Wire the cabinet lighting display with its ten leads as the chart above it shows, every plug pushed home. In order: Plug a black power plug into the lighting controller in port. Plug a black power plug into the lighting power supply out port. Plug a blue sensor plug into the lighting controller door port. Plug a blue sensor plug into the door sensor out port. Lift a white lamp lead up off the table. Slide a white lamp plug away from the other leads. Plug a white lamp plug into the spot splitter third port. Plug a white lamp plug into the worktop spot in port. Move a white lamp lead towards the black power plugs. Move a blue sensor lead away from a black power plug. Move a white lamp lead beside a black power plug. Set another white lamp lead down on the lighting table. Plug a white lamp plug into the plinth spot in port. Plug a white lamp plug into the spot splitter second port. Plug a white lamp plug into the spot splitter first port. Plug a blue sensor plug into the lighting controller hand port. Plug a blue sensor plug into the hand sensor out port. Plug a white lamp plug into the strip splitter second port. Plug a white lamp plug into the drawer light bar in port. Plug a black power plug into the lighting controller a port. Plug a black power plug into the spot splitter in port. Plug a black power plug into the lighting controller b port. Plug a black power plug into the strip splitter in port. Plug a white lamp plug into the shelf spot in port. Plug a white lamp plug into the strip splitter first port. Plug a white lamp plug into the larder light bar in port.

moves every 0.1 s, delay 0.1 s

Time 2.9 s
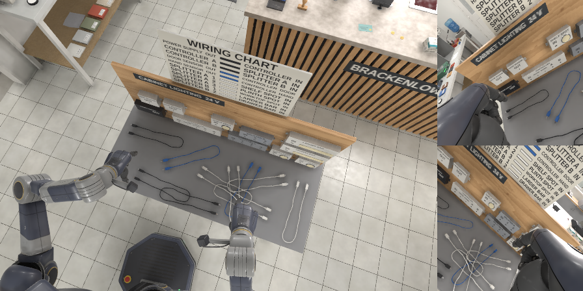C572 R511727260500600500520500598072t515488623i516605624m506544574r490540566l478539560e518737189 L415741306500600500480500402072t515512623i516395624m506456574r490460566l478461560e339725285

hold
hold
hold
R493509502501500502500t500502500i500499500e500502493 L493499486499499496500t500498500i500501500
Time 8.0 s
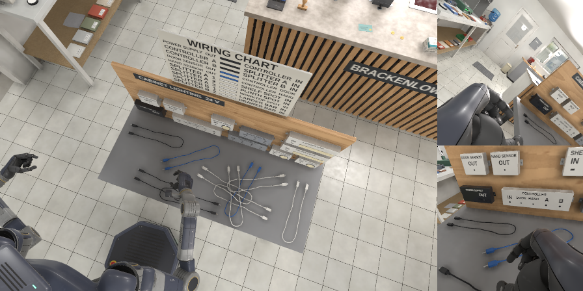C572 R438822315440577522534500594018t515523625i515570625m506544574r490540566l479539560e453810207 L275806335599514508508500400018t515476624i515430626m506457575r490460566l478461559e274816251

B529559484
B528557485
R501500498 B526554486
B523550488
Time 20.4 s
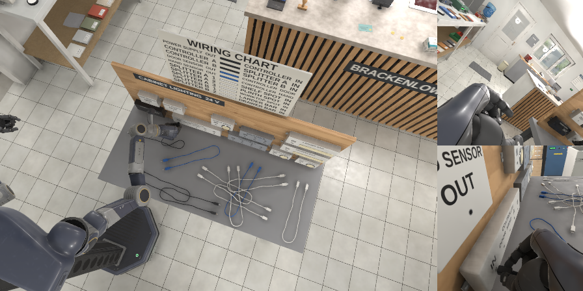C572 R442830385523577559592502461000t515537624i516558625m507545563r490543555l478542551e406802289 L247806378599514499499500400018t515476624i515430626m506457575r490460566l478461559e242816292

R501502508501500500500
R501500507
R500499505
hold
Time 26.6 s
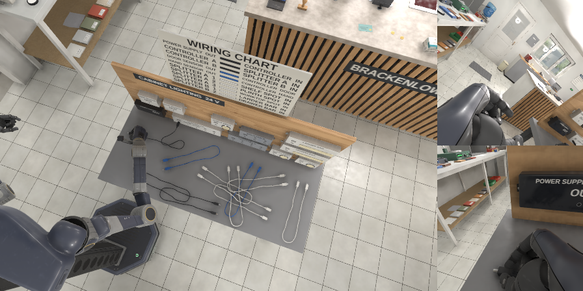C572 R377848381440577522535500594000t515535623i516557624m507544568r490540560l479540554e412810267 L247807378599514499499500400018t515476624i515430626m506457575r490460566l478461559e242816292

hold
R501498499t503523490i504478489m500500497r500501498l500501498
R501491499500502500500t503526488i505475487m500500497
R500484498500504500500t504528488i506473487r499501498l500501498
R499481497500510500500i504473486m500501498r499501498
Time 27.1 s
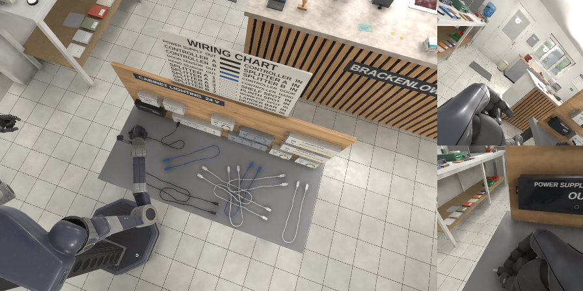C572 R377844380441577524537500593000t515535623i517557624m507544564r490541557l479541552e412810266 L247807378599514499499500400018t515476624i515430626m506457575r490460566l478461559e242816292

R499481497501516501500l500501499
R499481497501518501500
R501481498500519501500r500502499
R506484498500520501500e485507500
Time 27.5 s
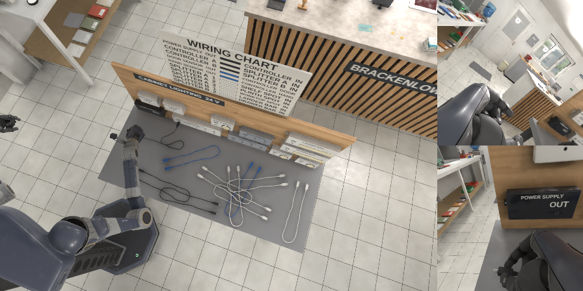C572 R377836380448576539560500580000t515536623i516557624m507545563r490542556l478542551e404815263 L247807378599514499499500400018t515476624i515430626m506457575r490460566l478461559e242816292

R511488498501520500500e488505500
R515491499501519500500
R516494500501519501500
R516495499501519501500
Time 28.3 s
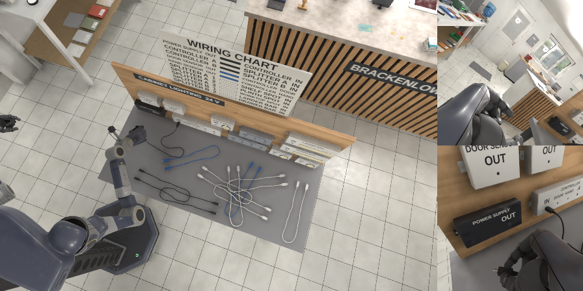C572 R391831381478574563594500533000t515536623i516557624m507545563r490543556l478542551e397817267 L247807378599514499499500400018t515476624i515430626m506457575r490460566l478461559e242816292

R517497500501519500500
R517498501501520500500e502493519
R516498501500520500500
R516497502500519500500
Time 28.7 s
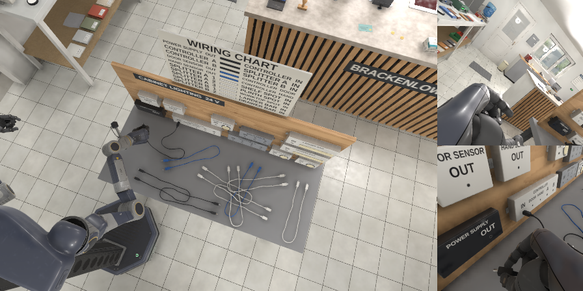C572 R399830382498574568600500503000t515536623i516557624m507545563r490543556l478542551e397815275 L247807378599514499499500400018t515476624i515430626m506457575r490460566l478461559e242816292

R516498504501519500500
R515498506501519500500
R514499507501518500500
R513500511500515500500
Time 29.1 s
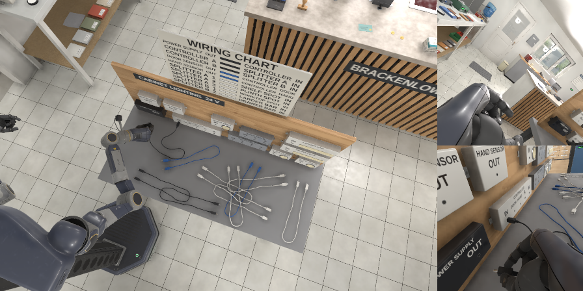C572 R407829385517573567597500475000t515536623i516557624m507545563r490543556l478542551e395810285 L247807378599514499499500400018t515476624i515430626m506457575r490460566l478461559e242816292

R511500515500512500500
R508500514
R506500511500502500500
R503500505
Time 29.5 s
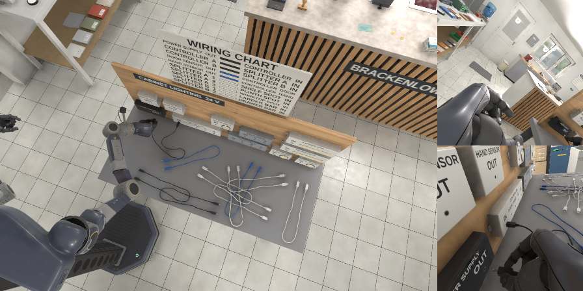C572 R411830392525573564593500464000t515536623i516557624m507545563r490543556l478542551e393804294 L247807378599514499499500400018t515476624i515430626m506457575r490460566l478461559e242816292

R501499501
hold
hold
R502501502499505505500
R502501505499509510500t505528487
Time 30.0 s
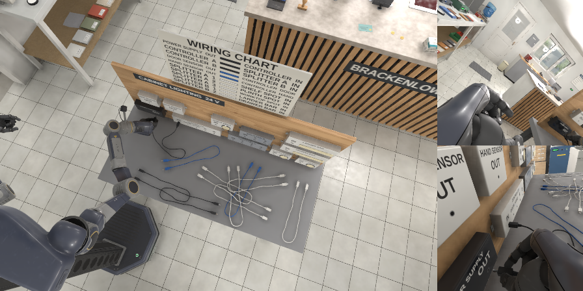C572 R411830392525573564593501463000t515536623i516557624m507545563r490543556l478542551e392802296 L247807378599514499499500400018t515476624i515430626m506457575r490460566l478461559e242816292

R501499505499507507500
R501499503
R501499501
R502499500
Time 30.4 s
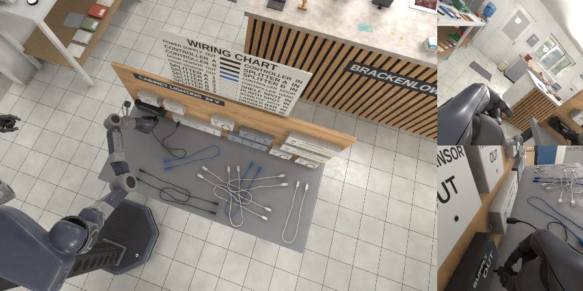C572 R411830395524576561589508456000t515536623i516557624m507545563r490543556l478542551e390799300 L247807378599514499499500400018t515476624i515430626m506457575r490460566l478461559e242816292

R502499500
R501499501
R501500503500501500500
R501500503
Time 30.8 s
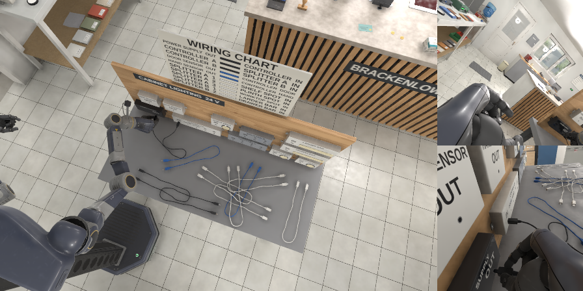C572 R412830395524576560589508456000t515536623i516557624m507545563r490543556l478542551e390798301 L247807378599514499499500400018t515476624i515430626m506457575r490460566l478461559e242816292

R501499504501501500500
R501499505501501500500
Rt507527488
hold
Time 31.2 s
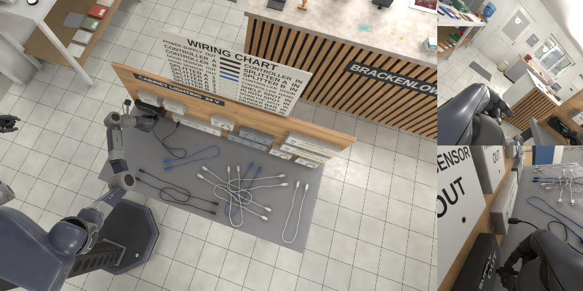C572 R412830396525576560588508454000t514536623i516557624m507545563r490543556l478542551e389796302 L247806378599514499499500400018t515476624i515430626m506457575r490460566l478461559e242816292

hold
R501499503501501500500t507530486i506470484
R501499504t508531485i507469483
R501501505501501500500t508532484i507468482
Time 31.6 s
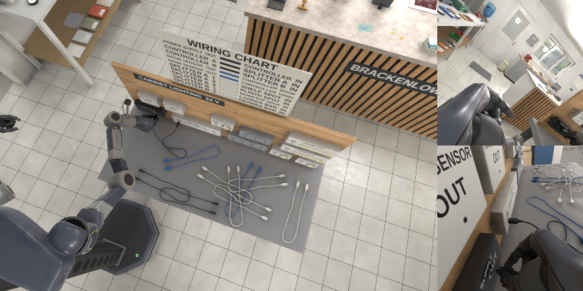C572 R412830396526576560588508453000t514536623i516557624m507545563r490543556l478542551e388796303 L247807378599514499499500400018t515476624i515430626m506457575r490460566l478461559e242816292

R501503506501501500500
R501501506
R502497507501500500500
R502499507
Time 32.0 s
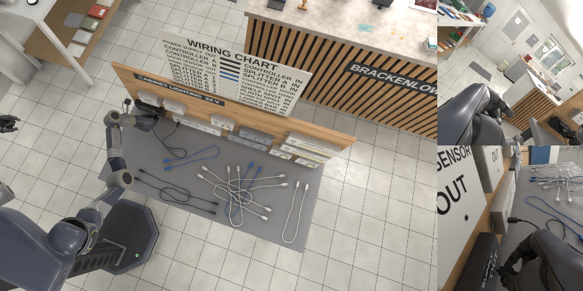C572 R411830397527576560587508451000t514536623i516557624m507545563r490543556l478542551e387794304 L247806378599514499499500400018t515476624i515430626m506457575r490460566l478461559e242816292

R502503507501500500500
R502502508
R501499506
R501500506
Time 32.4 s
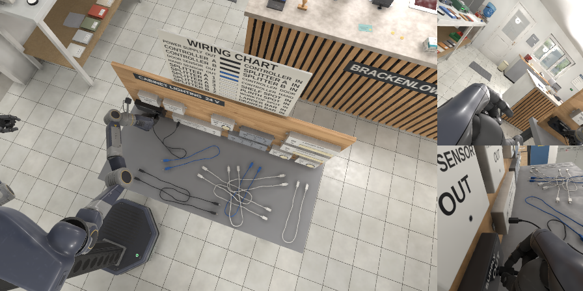C572 R412830398528576559586508450000t514537623i516558624m507545563r490543556l478542551e387793305 L247806378599514499499500400018t515476624i515430626m506457575r490460566l478461559e242816292

hold
hold
R502499503
R503499500t507524490i505475488
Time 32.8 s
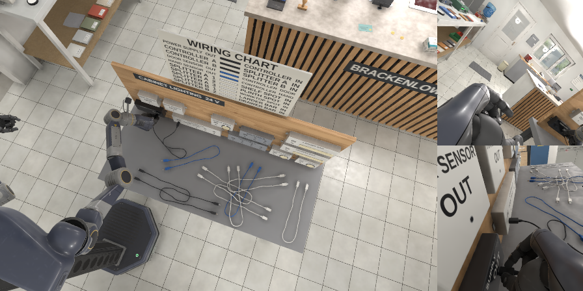C572 R412830398527576559586508450000t514537623i516558624m507545563r490543556l478542551e387794305 L247806378599514499499500400018t515476624i515430626m506457575r490460566l478461559e242816292

R503498498t502509497i501491497
R502498497t500499500i500501500
Rt500499500i500502500
R501498496t500501500i500500499
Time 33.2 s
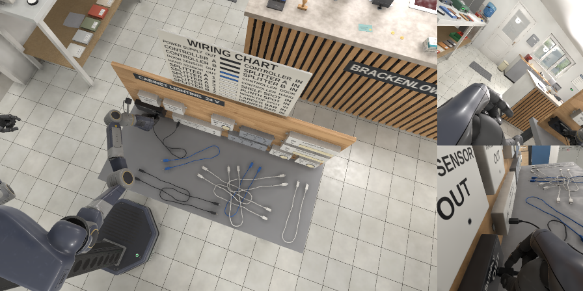C572 R412830397527575560587508451003t513534623i516559625m507545563r490543556l478542551e388795304 L247807378599514499499500400018t515476624i515430626m506457575r490460566l478461559e242816292

R498492488t501500500i500501500
R494486479500499500500t501495499i500506500m500500501r500499501l500500501e510511487
R494486476500494500500t501490500i499510501m500499505r500498504l500498504
R495490476500488500500t501490501m500499504l500499503
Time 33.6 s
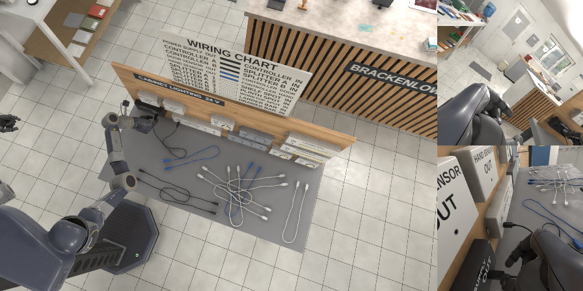C572 R410825391525575561589508454010t514530623i516564625m507545564r490542557l478542552e392800298 L247807378599514499499500400018t515476624i515430626m506457575r490460566l478461559e242816292

R498495478500484499500i499505500m500499507r500498506l501498505
R501497480500482499500i500502500r500500504l500500503
R504499481500481499500m500501504r500500503l500500503
R506501482500481499500m500500502r500500502l500500502
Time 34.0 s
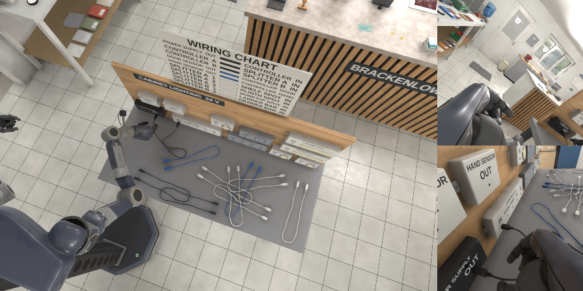C572 R410824382509575565598507479018t515523624i515570625m507544571r490541563l478540557e397810283 L247807378599514499499500400018t515476624i515430626m506457575r490460566l478461559e242816292

R507502482500481500500i500501500m499500502r500500502
R507502482500481500500m499500502r500500502
R508502482500482499500m500500502r500500502l501500501
R509502483500482499500m500500502e501509469
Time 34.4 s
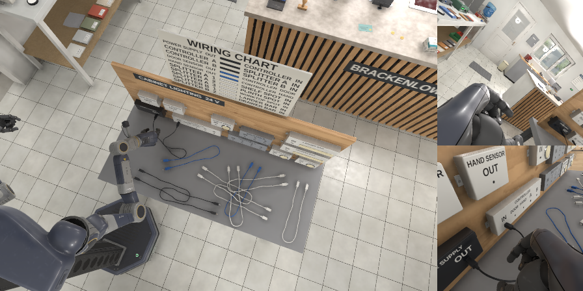C572 R412825374491576565600506508019t515523624i515571625m506544573r490541565l478540558e398817267 L247807378599514499499500400018t515476624i515430626m506457575r490460566l478461559e242816292

R509503484500481499500r500499501
R510503484500481499500l500499501
R510503483500481500500
R510503483500481500500
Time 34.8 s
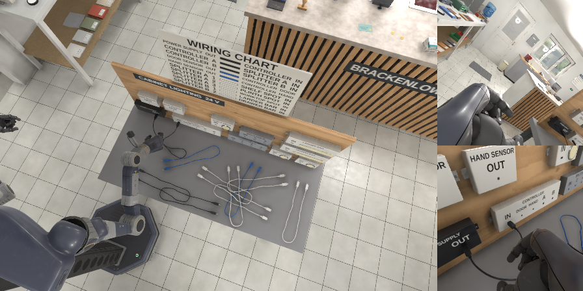C572 R415826368473576559593505536019t515523624i515571625m506543574r490540566l479539559e397820256 L247807378599514499499500400018t515476624i515430626m506457575r490460566l478461559e242816292

R510503484500481499500
R510504485500481499500
R510504485501482499500
R510503485501481499500
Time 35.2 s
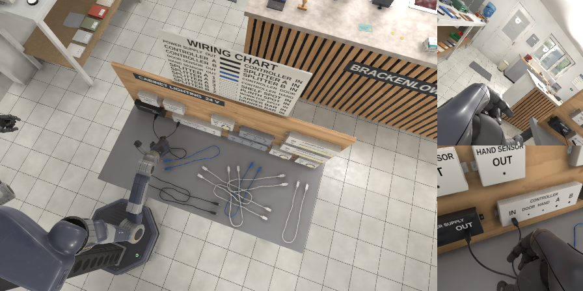C572 R419828361459576550580504560019t515523624i515571625m506543574r490540566l478539560e397820250 L247807378599514499499500400018t515476624i515430626m506457575r490460566l478461559e242816292

R510504484500481499500
R510504485500481499500
R510504485500481500500e519493495
R509504485501481500500e521491496
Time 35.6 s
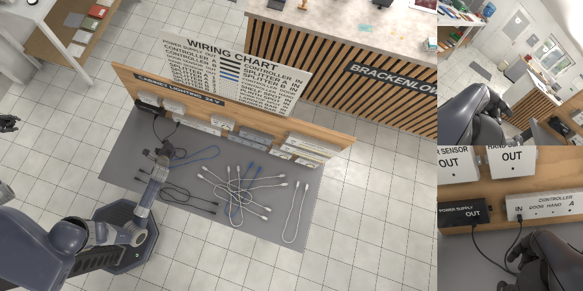C572 R422830354447576537559503581019t515523624i515571625m506543574r490540566l478539560e403818248 L247807378599514499499500400018t515476624i515430626m506457575r490460566l478461559e242816292

R509505485501481500500
R509505486501481499500
R509504486501481499500
R509505486500481500500
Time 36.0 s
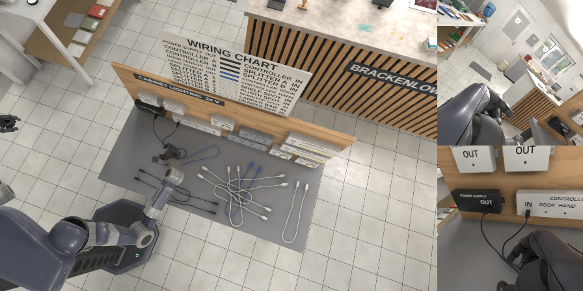C572 R426832347439576521534501594019t515523624i515571625m506543574r490540566l478539560e411814247 L248807378599514499499500400018t515476624i515430626m506457575r490460566l478461559e242816292

R508506486500481500500
R507507487501481500500
R507509488501482500500
R506511490501482499500
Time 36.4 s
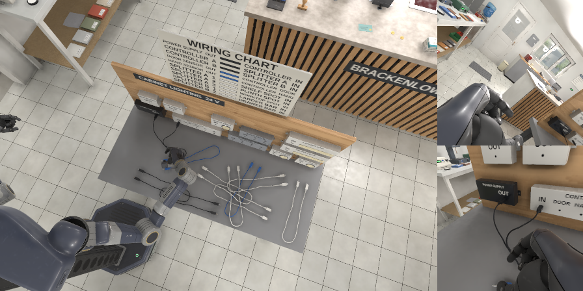C572 R429836341435576504506500600019t515523624i515571625m506543574r490540566l478539560e419808251 L248807378599514499499500400018t515476624i515430626m506457575r490460566l478461559e242816292

R504515494501485499500
R501516498500489500500
R500510499500494500500
hold
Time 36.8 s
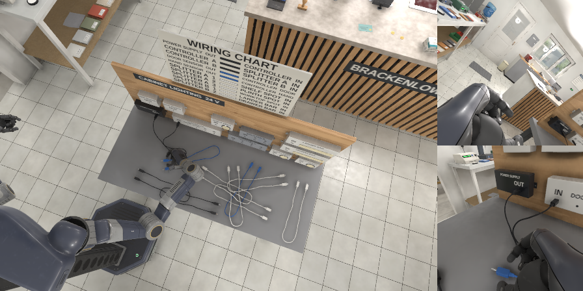C572 R430841340436576493488499599019t515523624i515571625m506543574r490540566l478539560e423805256 L248807378599514499499500400018t515476624i515430626m506457575r490460566l478461559e242816292

hold
hold
hold
R499501499
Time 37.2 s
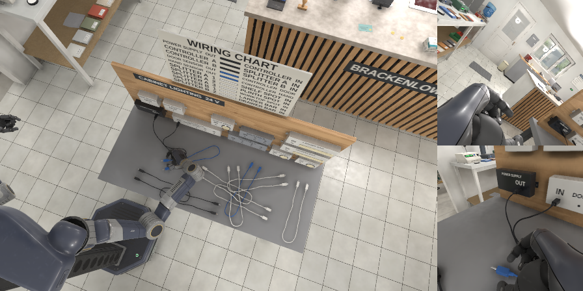C572 R430841340436577493488499599019t515523624i515571625m506543574r490540566l478539560e423805256 L248807378599514499499500400018t515476624i515430626m506457575r490460566l478461559e242816292

R499501500
hold
hold
hold
R496503503500501500500
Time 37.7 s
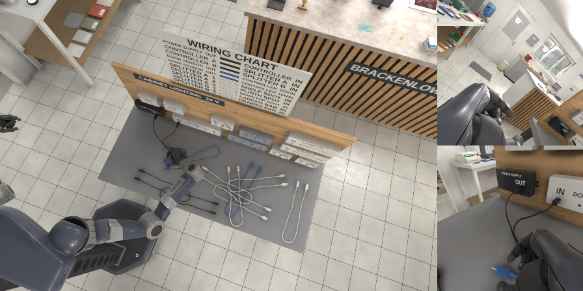C572 R430842340436577493488499599019t515523624i515571625m506543574r490540566l478539560e423805256 L248807378599514499499500400018t515476624i515430626m506457575r490460566l478461559e242816292

R493506506t501502500i500497500
R494509504500501500500t501505499i500496499
R498511501t500503500i499498500
R500510499500501500500t500502500i500499500
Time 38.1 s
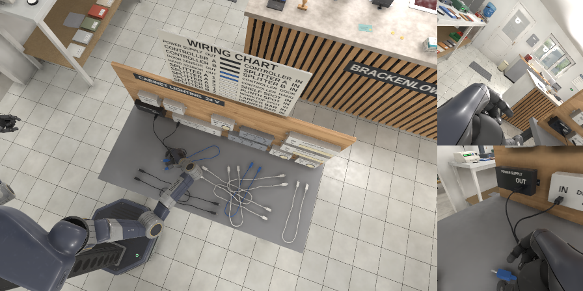C572 R428845342436577494490500599015t515526624i515568625m506543574r490540566l478539560e421806257 L248807378599514499499500400018t515476624i515430626m506457575r490460566l478461559e242816292

R500508499t500509498i501491498m500500498r500501498l501500498
Rt500499500i500499500m500501500r500501500l501500500
Rt501508498i501492498m500500499r500500499l500500499
Rt499498502i499502502m500500501r500500501l500500501
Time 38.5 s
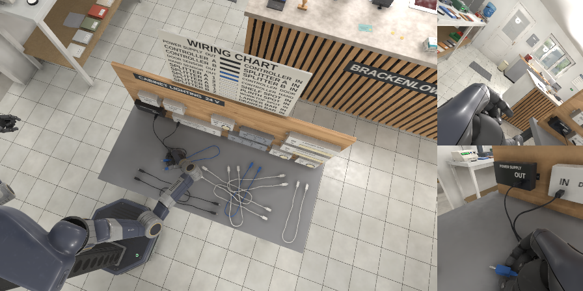C572 R428848342436576494491500600009t515530623i516565624m506544573r490541565l479539559e421806257 L248807378599514499499500400018t515476624i515430626m506457575r490460566l478461559e242816292

Rt499500501i499499501
Rt499500501i499500501m500500501r500500501
R500500499t499503500i500496500
Ri501495500
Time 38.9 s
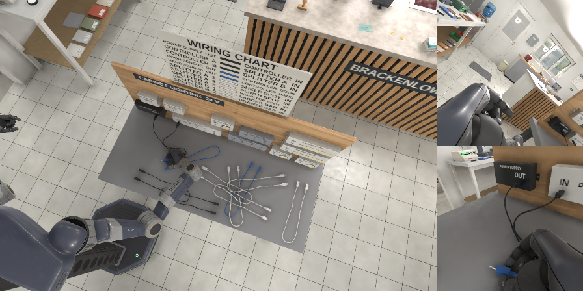C572 R428848342436577494491500600006t516532624i515563625m506543574r490540566l479539559e421806257 L247807378599514499499500400018t515476624i515430626m506457575r490460566l478461559e242816292

Rt499504500
Ri500495500
Rt499504500i500495500
Rt500504499i501495499
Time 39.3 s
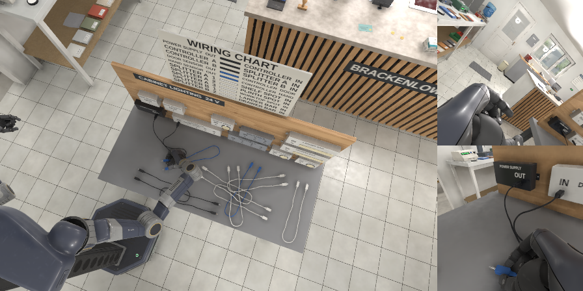C572 R428848342436577494491500600002t516534625i516559626m506544574r490540566l479539559e421806257 L248807378599514499499500400018t515476624i515430626m506457575r490460566l478461559e242816292

Rt501514495i503487495m500500497r500500497l500501498
Rt502522491i504479490l501500497
Rt501520492i503482492m500500497r500500497
Rt500512496i501489496m500500497r500500497l501501498
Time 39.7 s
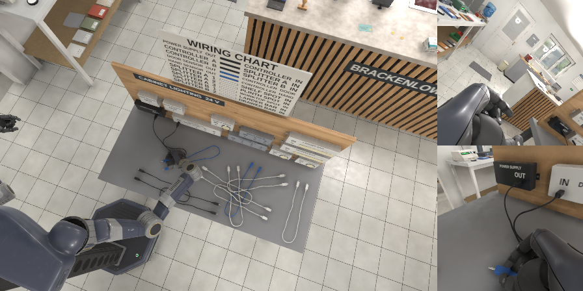C572 R428848342436577494491500600000t516536624i517558625m506544571r490540563l479539557e421806257 L248807378599514499499500400018t515476624i515430626m506457575r490460566l478461559e242816292

Rt500509497i501492497m500500497r500500497l501500498
Rt500508497m500500497l500500498
Rm500500497r500500497l500500498
Rm500500497l500500498
R500498499t500511497i501489496m500500497r500501497l500501498
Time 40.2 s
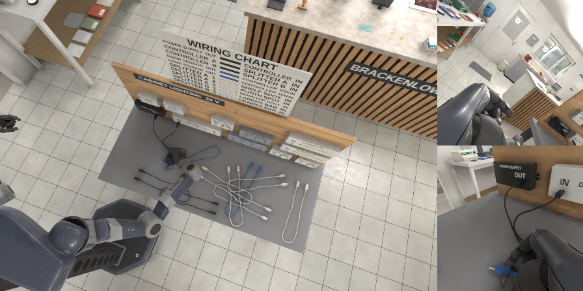C572 R428848342436577494491500600001t516535624i517558625m506544567r490540560l479540554e421806257 L247807378599514499499500400018t515476624i515430626m506457575r490460566l478461559e242816292

R500491499500501500500t501512496i502487495m500500497l500501498
R500484498500504500500t501513496e501501491
R500483497500510500500i502487495m500501498r499501498l500501499
R500483497500516500500t502513496l500501499
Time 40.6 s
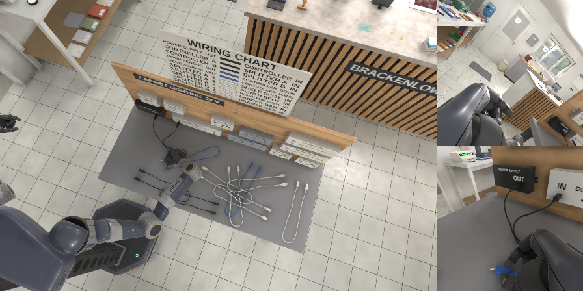C572 R428844342436577497495500600001t515535624i517558625m506544564r490541557l479541552e420808253 L248807378599514499499500400018t515476624i515430626m506457575r490460566l478461559e242816292

R499484497501519500500
R499484498501519500500r500502499
R501485500500519500500
R504487502500519501500t502517494i502484494
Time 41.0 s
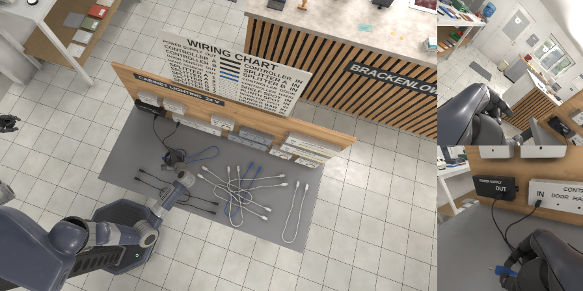C572 R428837342438577515523499597001t515535624i517558625m506545563r490542556l478542551e411814246 L247806378599514499499500400018t515476624i515430626m506457575r490460566l478461559e242816292

R506490505500519501500t502515495i502486495m500500499
R507492507500519500500t502513496i501487496
R508494508500519500500i502487495
R508496508500519500500
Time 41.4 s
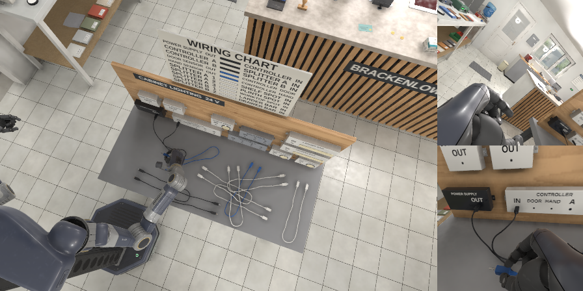C572 R431833345444576533551500586001t515536624i516558625m507545562r490543556l478542551e404818245 L248807378599514499499500400018t515476624i515430626m506457575r490460566l478461559e242816292

R508496508500519500500
R508496509500519500500e492503500
R508497509500519500500
R509498509500519500500
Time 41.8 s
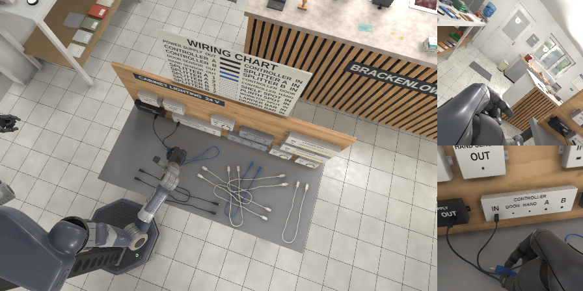C572 R436831350456576547573500568001t516535624i516558625m507545562r490543556l478542551e400819245 L247807378599514499499500400018t515476624i515430626m506457575r490460566l478461559e242816292

R508498509500519500500
R508498509500519500500
R508497510501519500500t502515495i502486495
R508498510500519500500t502513495i502487495
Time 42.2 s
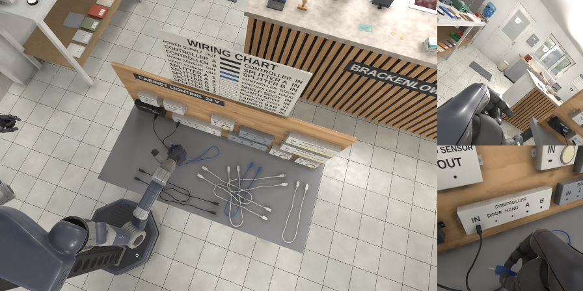C572 R439831354469576557588501548001t516535624i516558625m507545562r490543556l478542551e398820247 L247807378599514499499500400018t515476624i515430626m506457575r490460566l478461559e242816292

R508499510500519500500
R508499510500520500500
R507498510500520500500t502513496
R508498510500519500500
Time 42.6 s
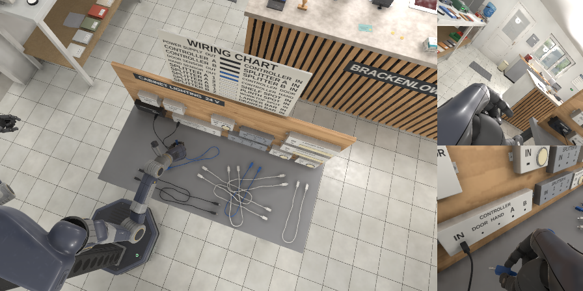C572 R444830360489576564599501517001t516535624i516558625m507545562r490543556l478542551e398819254 L247807378599514499499500400018t515476624i515430626m506457575r490460566l478461559e242816292

R508498511500519500500
R507498511500519500500
R507499511500519500500e512489525
R506499512500519500500
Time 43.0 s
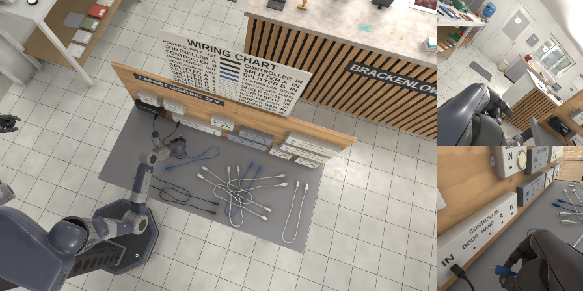C572 R448829365507576564599501488001t516535624i516558625m507545562r490543556l478542551e403816264 L247807378599514499499500400018t515476624i515430626m506457575r490460566l478461559e242816292

R506500514500516499500
R506500516500511500500
R506500515500506500500
R505500511t502515495i503486495
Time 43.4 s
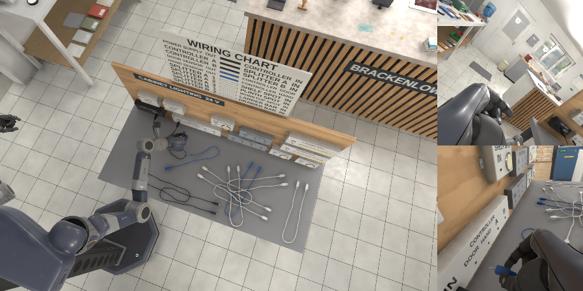C572 R451830372521576561595500468001t516535624i516558625m507545562r490543556l478542551e405810275 L247807378599514499499500400018t515476624i515430626m506457575r490460566l478461559e242816292

R503500505t501514496i502487496
R501499501
Rt501513496
hold
